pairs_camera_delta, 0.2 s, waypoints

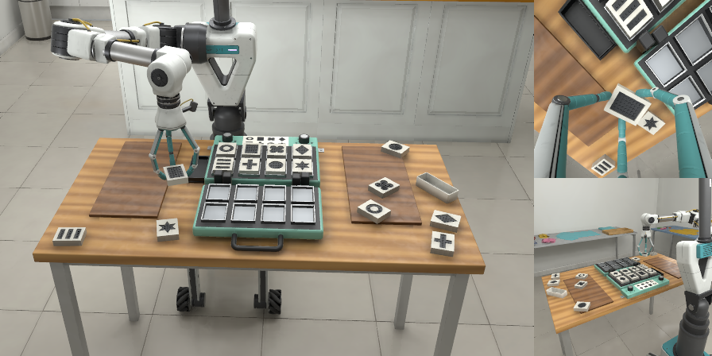R -254 -18 1665, -1 85 53, 30 51 -81, 55, tips 0 -31 198, 32 16 199, -32 16 199. Base. Camera 976, 0 -85 -53

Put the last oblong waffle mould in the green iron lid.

position x=+58 y=+15 z=-26 rotation rx=-0.2 ry=+5.1 rz=+2.7 grip=-15 thumb thumb_x=+0 thumb_y=+8 thumb_z=-2 index index_x=-22 index_y=-7 index_z=-5 middle middle_x=+21 middle_y=-6 middle_z=-5 | base forward=+0 left=+0 turn_left=+0.0
